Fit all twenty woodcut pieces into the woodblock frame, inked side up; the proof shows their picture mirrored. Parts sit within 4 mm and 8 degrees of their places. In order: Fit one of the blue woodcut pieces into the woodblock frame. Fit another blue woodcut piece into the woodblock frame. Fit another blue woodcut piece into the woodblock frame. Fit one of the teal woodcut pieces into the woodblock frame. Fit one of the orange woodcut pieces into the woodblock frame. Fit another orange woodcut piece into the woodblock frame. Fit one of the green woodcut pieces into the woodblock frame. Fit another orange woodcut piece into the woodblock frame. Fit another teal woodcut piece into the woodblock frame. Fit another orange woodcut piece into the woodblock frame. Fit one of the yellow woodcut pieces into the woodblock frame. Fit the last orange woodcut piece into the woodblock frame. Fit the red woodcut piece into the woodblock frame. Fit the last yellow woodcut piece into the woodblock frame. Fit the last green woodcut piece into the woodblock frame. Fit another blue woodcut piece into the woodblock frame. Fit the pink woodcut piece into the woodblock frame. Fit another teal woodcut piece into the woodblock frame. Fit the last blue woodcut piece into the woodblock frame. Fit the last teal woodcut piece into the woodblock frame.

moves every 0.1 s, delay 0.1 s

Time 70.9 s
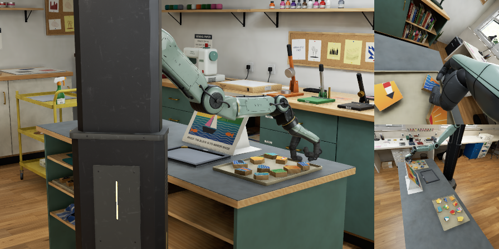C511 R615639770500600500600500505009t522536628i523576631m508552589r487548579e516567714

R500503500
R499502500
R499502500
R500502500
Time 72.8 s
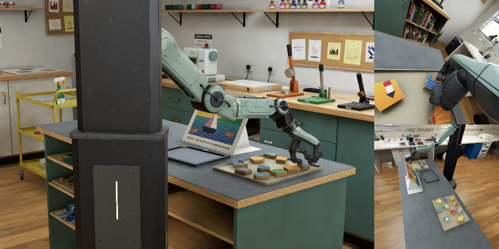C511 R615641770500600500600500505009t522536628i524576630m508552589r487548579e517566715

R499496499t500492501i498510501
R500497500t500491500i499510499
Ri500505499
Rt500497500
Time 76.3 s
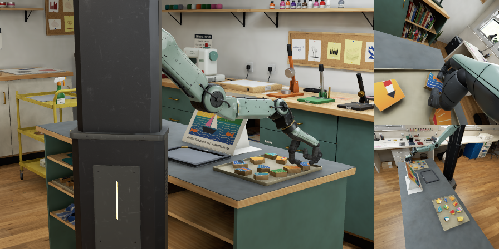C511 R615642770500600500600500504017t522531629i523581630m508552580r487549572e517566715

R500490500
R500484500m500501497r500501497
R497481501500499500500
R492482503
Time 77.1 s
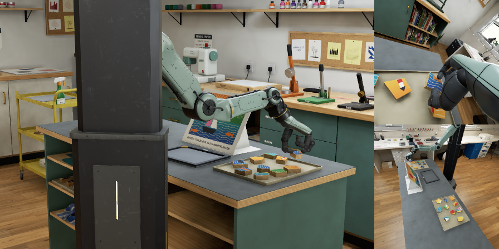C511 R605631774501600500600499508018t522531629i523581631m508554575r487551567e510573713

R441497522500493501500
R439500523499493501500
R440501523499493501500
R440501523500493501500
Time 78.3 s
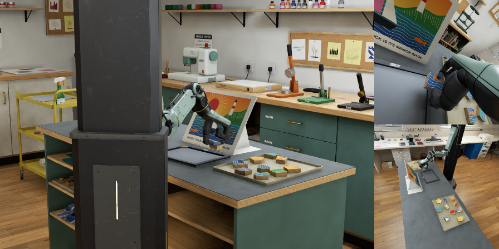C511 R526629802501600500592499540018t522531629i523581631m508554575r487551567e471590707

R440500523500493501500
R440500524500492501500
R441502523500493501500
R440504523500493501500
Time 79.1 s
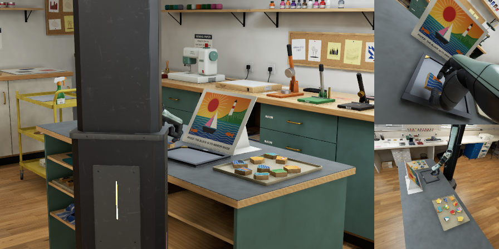C511 R478633820501600500582500557018t522531629i523581631m508554575r487551567e457589714

R490507504501498501500
R496503501
hold
hold
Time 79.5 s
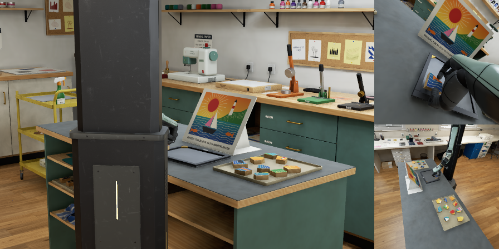C511 R474635822500600500581500559018t522531629i523581631m508554575r487551567e455588715

R500500500
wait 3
R500501499
R499502498499500499500
R499504498499500498500
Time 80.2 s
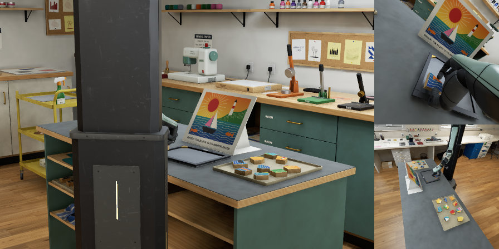C511 R474636821500600500581500559018t522531629i523581631m508554575r487551567e455589714

R499504500
R500504500
R500504500
R500505500
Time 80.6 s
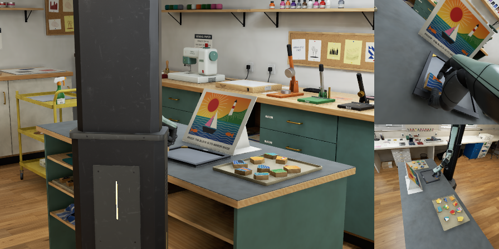C511 R473637821502600500581499559018t522531629i523581631m508554575r487551567e455589714

R500505500
R500504500
R501504500
R500503500
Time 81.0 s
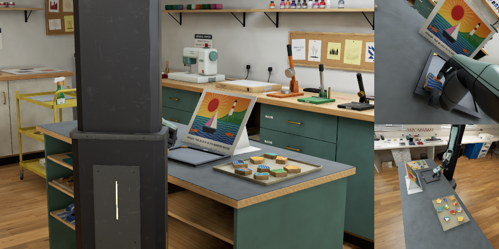C511 R473640821502600500581499559018t522531629i523581631m508554575r487551567e455589714

R498503500
R496503501
R498503501
hold
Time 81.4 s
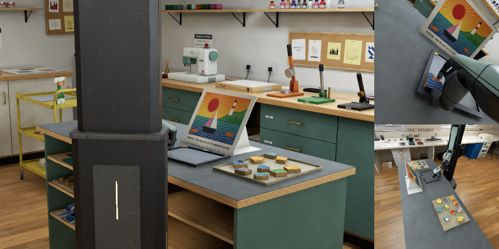C511 R472641821502600500581499559018t522531629i523581631m508554575r487551567e454589714

R500501500
hold
hold
Rt500506498i501493497
Rt500502499i500497499
Rt500499500i500501500
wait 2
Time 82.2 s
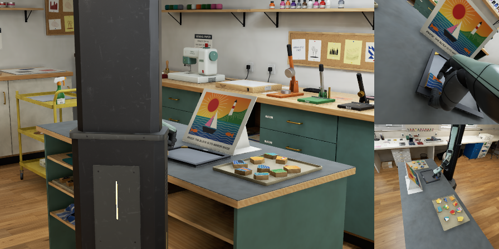C511 R473641821502600500581499559018t522530629i523581631m508554575r487551567e454589714

Rt500498500i500502500
Rt500497500i500503500
Rt500497500i499504500
Rm500499506r500498505
Rm500497509r500497508
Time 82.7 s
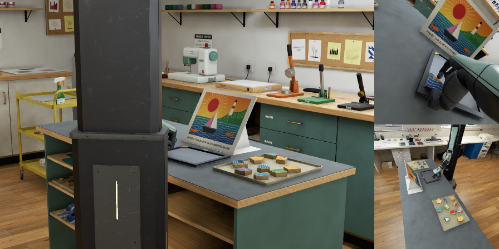C511 R472642821502600500581499559023t522527629i523585631m508554575r487551567e454589714

Rm500498509r500498509
R500497500m500500507r500499507
R500493500m500501505
R500490500m500501504r500500503
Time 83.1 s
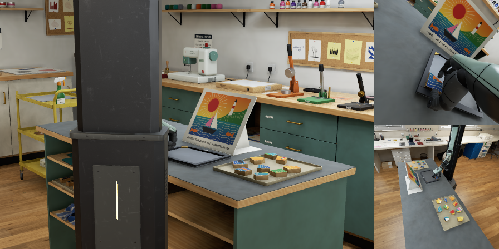C511 R472641821502600500581499559023t522526629i522586631m508552585r487548577e454589714

R500489500
R500492500
hold
hold
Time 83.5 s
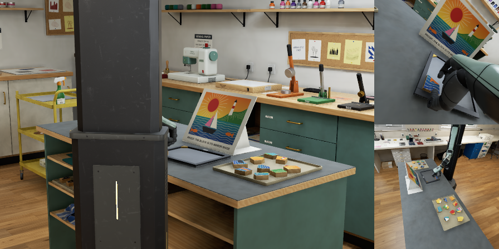C511 R472637821502600500581499559024t522526629i522586631m508553589r487548580e454588715

R503491498499498500500t500499500i500501500
R508483495499495500500t499496500i499504500
R516483490499490499500t499495501i499505501
R523487485498484498500
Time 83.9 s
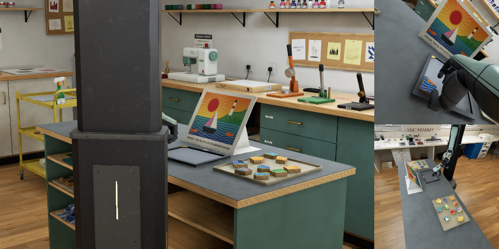C511 R474633820502600499579499562026t522525629i522587631m508553589r487548580e455589714

R530491481497480498500
R534495479497477497500
R536498478498476497500
R535499477498476497500
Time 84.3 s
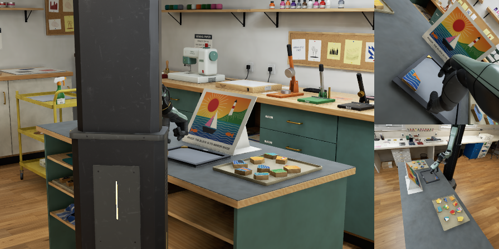C511 R487629813506600496557499582031t521521630i521591632m508553589r487548580e460593704

R534500477498476496500
R534500478499476496500
R535501478499476496500
R535500478499477496500
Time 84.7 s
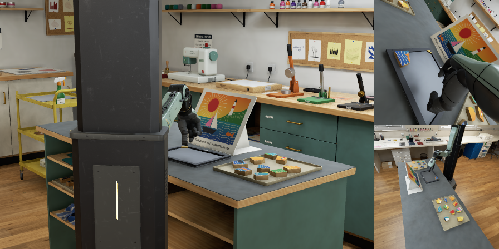C511 R502629803513599498523499597031t521521630i521591632m508553589r487548580e465595696

R535501477499477496500
R535501476500476496500
R536500476500476496500
R537500476500475496500
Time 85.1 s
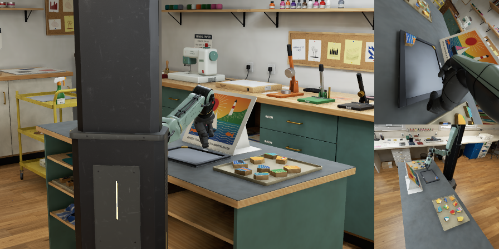C511 R518629793519598503487499599031t521521630i521591632m508553589r487548580e471595693

R538500476501474496500
R538500475501474496500
R540500474501474496500
R542501472502472496500
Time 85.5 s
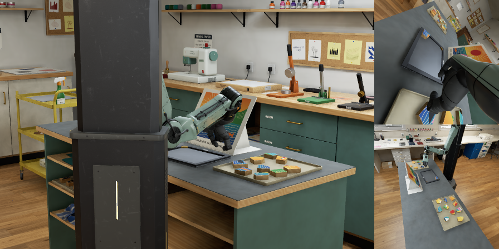C511 R535629783522597514450499587031t521521630i521591632m508553589r487548580e481592694

R543501472502472496500
R543501473502472497500
R540503475502474497500
R537505477502476498500
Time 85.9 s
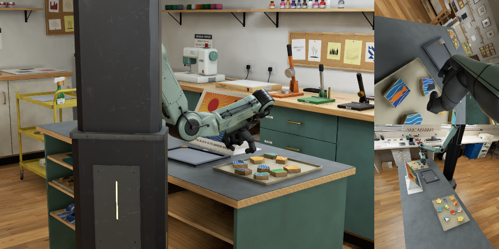C511 R554629772518594527418499558031t521521630i521591632m508553589r487548580e499585697

R532507479502479498500
R527510483501483498500
R522513486501486499500
R515512490501490499500
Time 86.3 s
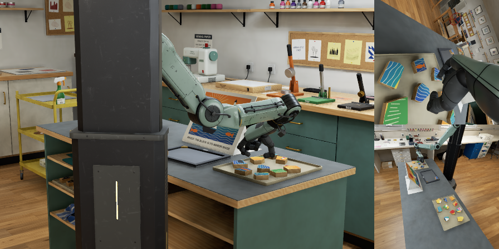C511 R568632763510593536404499529031t521521630i521591632m508553589r487548580e516574700

R509509494500494499500
hold
R501500500
hold
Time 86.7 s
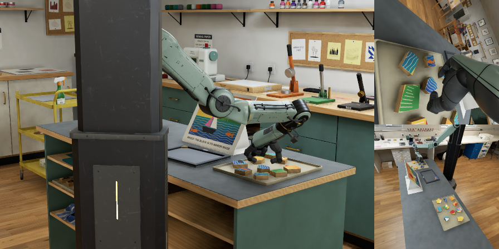C511 R572636760506592539402499518031t521521630i521591632m508553589r487548580e523568702

R500500500
hold
hold
hold
R500505500
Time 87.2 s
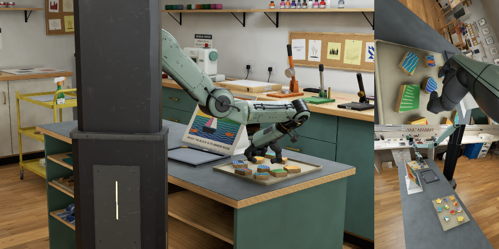C511 R572636760507592538402500518031t521521630i521591632m508553589r487548580e523568702

R500510499
R500511499
R500509500
R500506500
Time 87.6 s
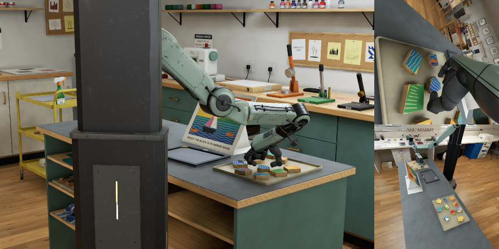C511 R572640760507592538402500518031t521521630i521591632m508553589r487548580e524567702

R500504500
hold
hold
hold
Rt501502499i501498499
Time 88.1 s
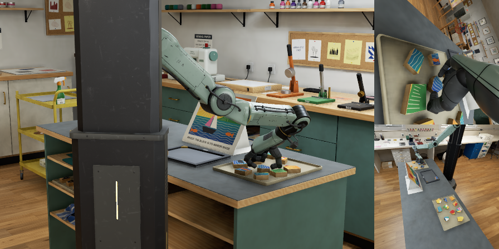C511 R573642760507592538402500518031t521521630i521591632m508553589r487548580e524566702

Rt501506499i501495499
Rt501505499i501495499
hold
Rt499497501
Rt499500500i500496498m500500499r500500499
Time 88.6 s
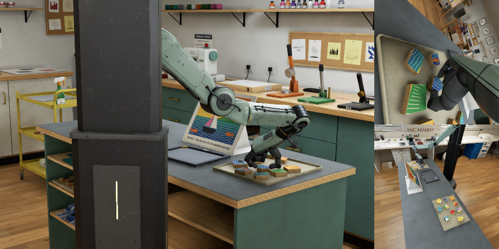C511 R572642760507592538402500518025t522525629i522587631m508553589r487548580e524566702

Rt500501500m500500497r500500497
Rt501504498i500496499m500500496r500500496
Rt501505498m500500496
Ri501495499m500500496r500500497
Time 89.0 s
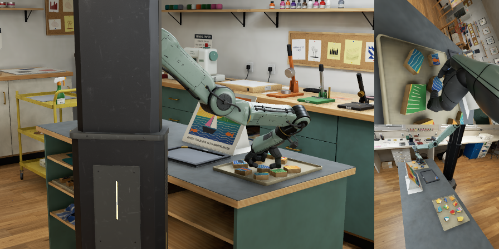C511 R572642760507592538402500518025t522525629i522586630m508553586r487549576e524566702

Rt500505498i501494499m500500496r500500497
Rt500505498m500500496r500500497
R500498501t500506498i501493498m500500496r500501497
R500494501
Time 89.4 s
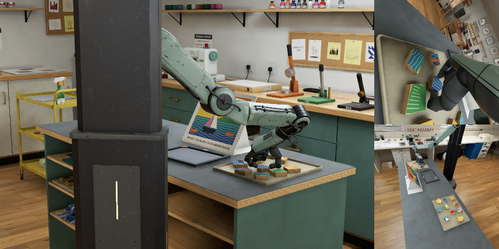C511 R572641760507592538402500518025t522525629i522586631m508553581r487549573e524566702

R500487500t500507498i501491497m500501497r500501497
R499483500
R496482502500502500500m500501498r500501497
R491484505500505500500
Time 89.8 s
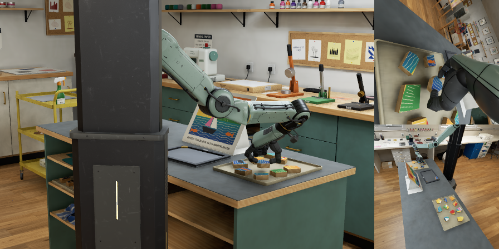C511 R572636760507592538402500519025t522526629i522586631m508554577r487550570e523568701

R484487510500510500500
R478490514500515500500m500500499r500501499
R472494517500518500500
R468496518501520500500
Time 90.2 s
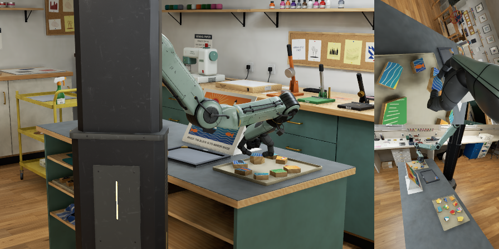C511 R565630765514592536407501536025t522526629i522586631m508554576r487551568e513577699

R465498521501523500500
R461500524501526500500
R457500526501528501500
R456500527501529500500
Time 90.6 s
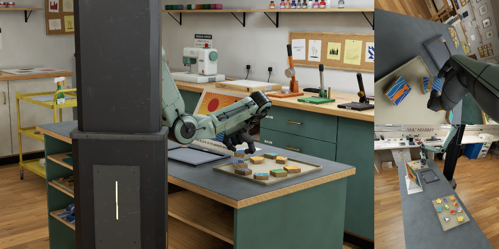C511 R550630774526592528426501567025t522526629i522586631m508554576r487551567e493589694

R458500527501528500500
R461500525501526500500t501505499i501495499
R464500523501525500500
R472501518501519499500t500497502i500501503m500498514r500497512
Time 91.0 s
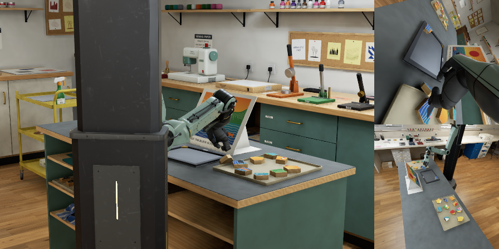C511 R532629784535593514460501592012t523534627i524576628m508554576r487551567e474595689

R486501509501509499500t499499502i499499503
Rt500502501i500498502
Ri500496500
R500500500500500500500t500505500i501495500r500500501
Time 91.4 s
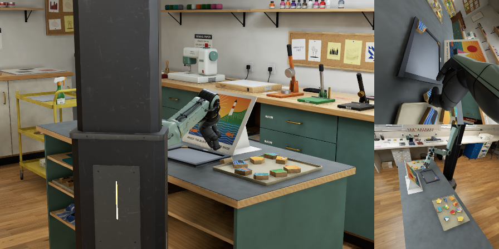C511 R527629787537592510472501596010t522534629i524575631m508552589r487548579e469596687

Rt500504500i501495500
Ri501495500
Rt499503500i500495500
Ri500495500
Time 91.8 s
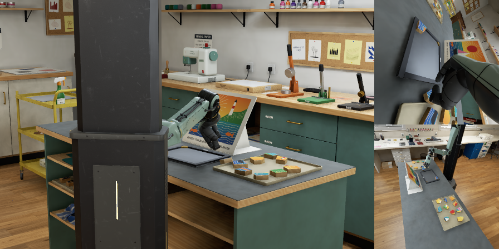C511 R526629787537592510472501596002t523539629i525569631m508552590r487548580e469596687

Rt499503500i500495500
Rt500504500i500496500
R500500500t501503500i500502500
R501499499499502501500t501498500i499509500
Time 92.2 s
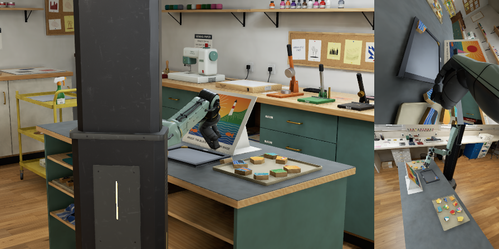C511 R526629787537592510472501596000t522542629i525564631m508552590r487548580e469596687

R502499497498504501500t500493500i498512500
R503498494497508502500t500490501i498513500
R505496491495512504500t500489501i499512500
R507494488493517507500t500490500i499510500
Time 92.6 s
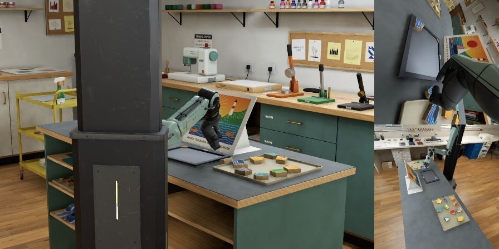C511 R528629785535593503481504598010t522535629i523578631m508552590r487548580e469596687

R510493484492523509500
R511493482492525511500
R512494481492525511500
R512494480493526512500t500499500
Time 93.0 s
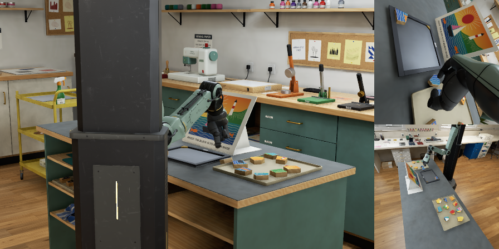C511 R531626777519597483514514598022t522527629i523586631m508552590r487548580e472595691

R512493480494526513500
R512493479495526513500
R513494479496525513500
R513494478497525513500
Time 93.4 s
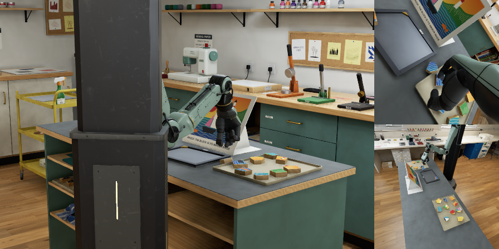C511 R535623767491596473546528584023t522527629i523586631m508552590r487548580e478593695

R513494478499525513500
R510495480500522512500
R508496484500518510500
R506497489500512507500
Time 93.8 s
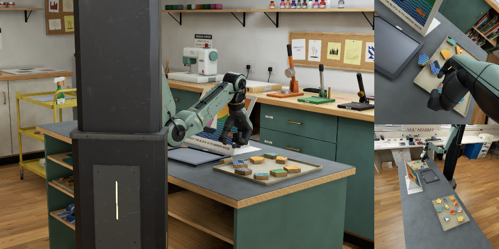C511 R539621759464591480566540563023t522527629i523586631m508552590r487548580e484592695

R504498493500507504500
R501499497500504502500
R500500499
hold
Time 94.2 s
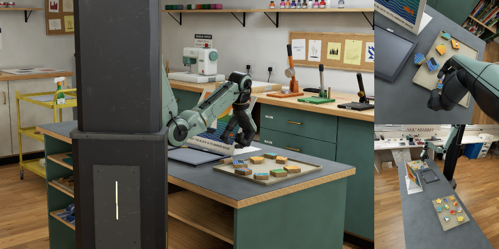C511 R540620756457589485570544556023t522527629i523586631m508552590r487548580e486591695

hold
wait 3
R499500502500502498500t500498500i500502500
R499501505501504496500t500496500i500504500
R498504510501507493500
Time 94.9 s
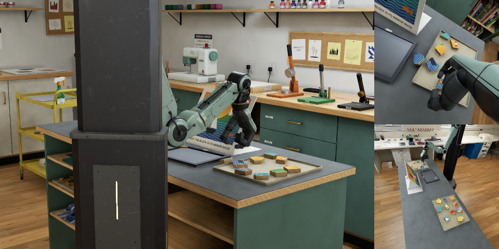C511 R540620757458590486572542555024t522526629i522587631m508552590r487548580e485591694

R497506514501511490500t500498500
R496508519501515485500
R495510524501518482500
R494511527499520480500
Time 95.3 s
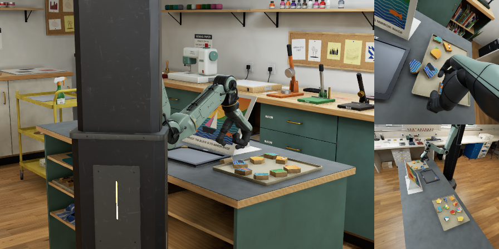C511 R540624764473596494587527540029t522523629i522590631m508552590r487548580e478593693

R494511528498520480500
R494511529496520481500
R495509529495520482500
R495506527494518483500
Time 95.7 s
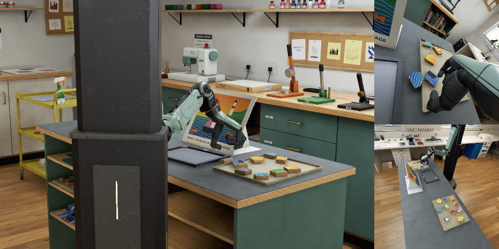C511 R539628777500600494599501510029t522523629i522590631m508552590r487548580e471594697

R496505525493516485500
R496506522493514487500
R497509519494512489500
R498510516495510492500
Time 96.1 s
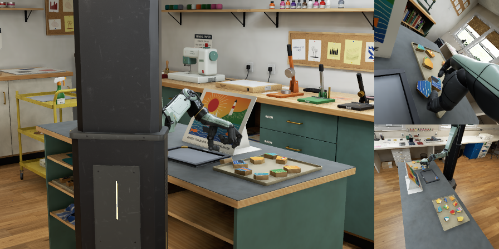C511 R538631786519596482597478488029t522523629i522590631m508552590r487548580e471588713

R499509511496507495500
R499507506498504497500
hold
R500500500500500500500
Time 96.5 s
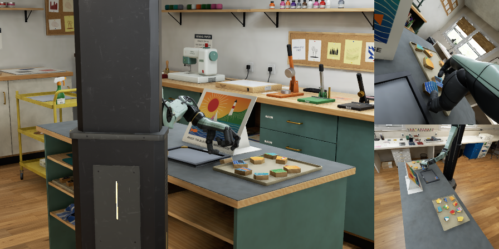C511 R537635791524594475593470480029t522523629i522590631m508552590r487548580e471582724

hold
hold
hold
hold
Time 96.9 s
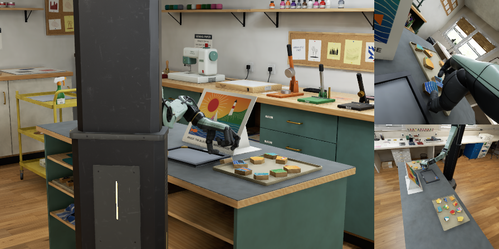C511 R537635790524594475593470480029t522523629i522590631m508552590r487548580e471582724

hold
R501502499500500501500
R502505499501499503500
R502507498
R502510497
